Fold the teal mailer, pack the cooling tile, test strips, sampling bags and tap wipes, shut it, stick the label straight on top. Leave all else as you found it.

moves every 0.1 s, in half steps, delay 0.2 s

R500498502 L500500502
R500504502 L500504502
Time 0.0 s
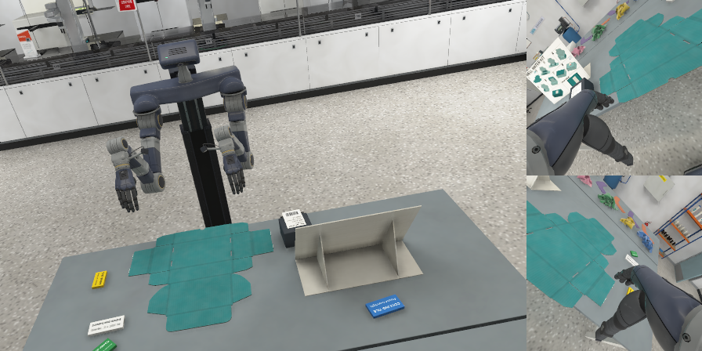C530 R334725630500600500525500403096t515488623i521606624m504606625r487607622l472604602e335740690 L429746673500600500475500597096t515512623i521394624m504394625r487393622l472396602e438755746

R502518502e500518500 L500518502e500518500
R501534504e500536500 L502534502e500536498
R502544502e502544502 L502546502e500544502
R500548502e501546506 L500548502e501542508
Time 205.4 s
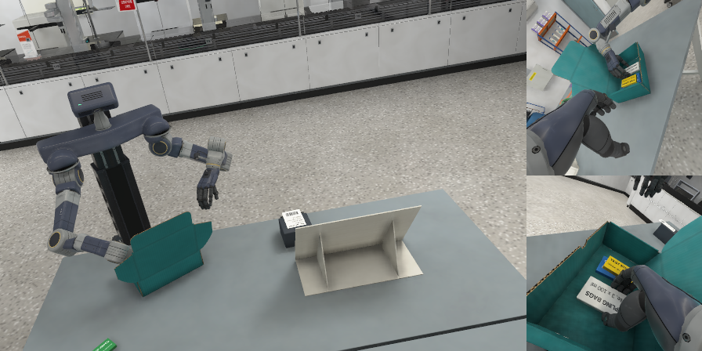C530 R355774573489598516583500556049t515514624i521578625m504578625r488578622l472575609e273733583 L409738632507599485551509585071t515497624i521410625m504410625r487410622l473408608e414737719

hold
hold
R498500499t500511499i500494500m500497500r500498500
Rt500501500i500500501m500499500r499500500
Rt500499500i500501500m500501500r500502500l500502500
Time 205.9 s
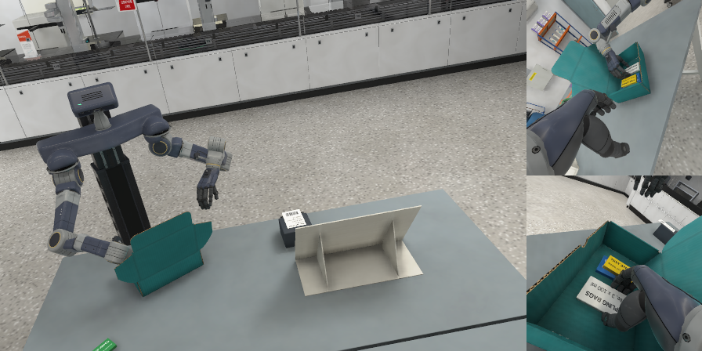C530 R355774573490598515583500556049t515514624i522578625m504578625r488578622l472575609e273733583 L409738632507599485551509585071t515497624i521410625m504410625r487410622l473408608e414737719

R497498501t500498500i500503500m500503500r500503500l500503500
R497494501t500497500i500504499m500504500r500505500l500505500
R497488501t500493500i500508500m500509500r500509500l500511500
R499472502t500490500i500511500m500512500r500512500l500516498
R499454502m500509500
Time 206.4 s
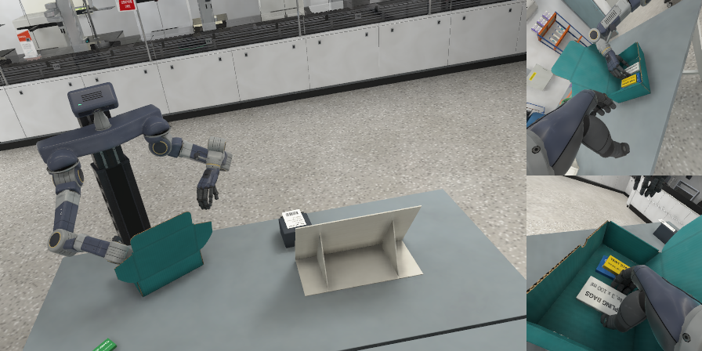C530 R355774573489598515583500556057t515510624i522582625m504582625r487582622l472579609e273733583 L409738632507599485551509585071t515497624i521410625m504410625r487410622l473408608e415737719

R496428505500502500500t500496500
R492408503498504499500e492464482
R476412494498510499500i499500500e480464481
R459430485497514501500
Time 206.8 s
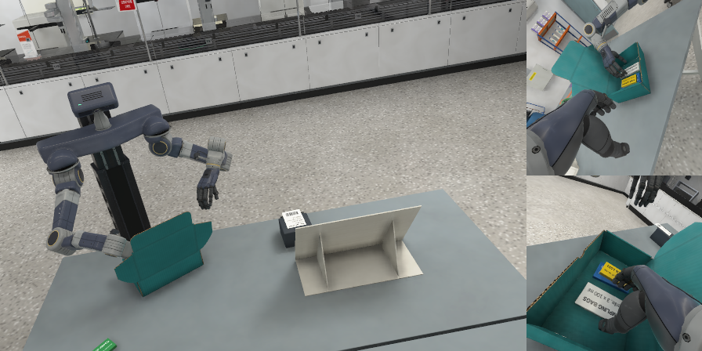C530 R355761574490598515583500555076t515501624i522592625m504592625r487593622l472594607e272727580 L409738632507599485551509585071t515497624i521410625m504410625r487410622l473408608e415737719

R434456470494518500500
R416478458492522499500
R407488453494524500500e421508508
R405488452494524500500e424502510
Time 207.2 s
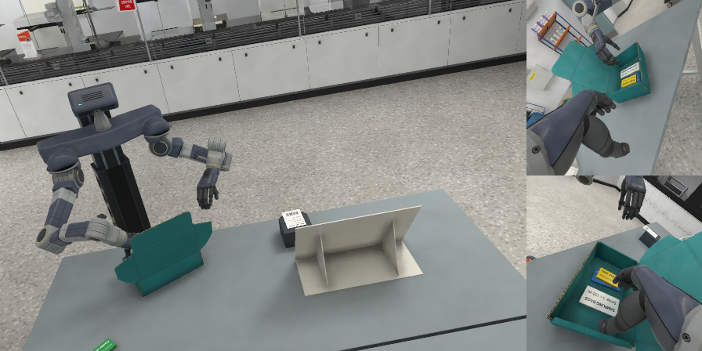C530 R344748568492599512590502545076t515501624i521592625m504592625r487593622l472594607e260726579 L409738632507599485551509585071t515497624i521410625m504410625r487410622l473408608e415737719

R409490449493524501500e431502515
R415492445491526501500e442502515
R430498434489530500500e453500513
R445504423489534500500e468496508
